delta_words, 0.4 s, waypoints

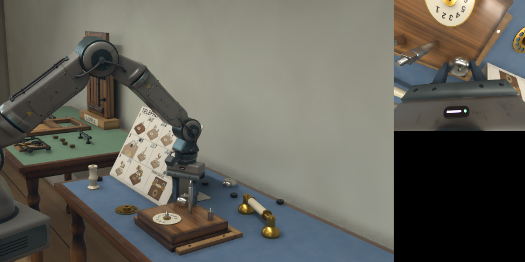R -25 542 1394, 0 100 -1, -90 0 44, 52. Base. Camera 606, 0 23 97, 100 -2 0

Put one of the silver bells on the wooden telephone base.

R down 2 tipaway 0 open 16
